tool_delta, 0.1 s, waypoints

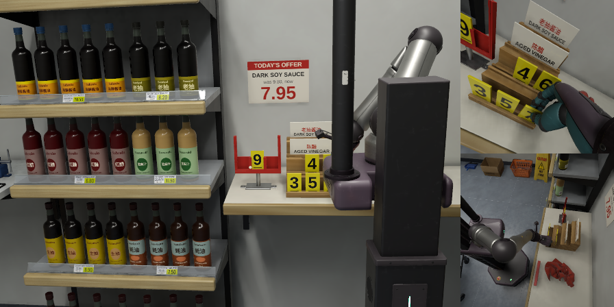R 347 574 1743, -20 98 7, 14 -4 99, 0, tips 15 38 123, 26 51 125, 7 52 125, -10 40 63, -21 39 58. Camera 656, -1 26 96, 100 4 0

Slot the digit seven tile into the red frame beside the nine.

R500500499500500500501t508545469i492479487m497477484r500500498l500500499
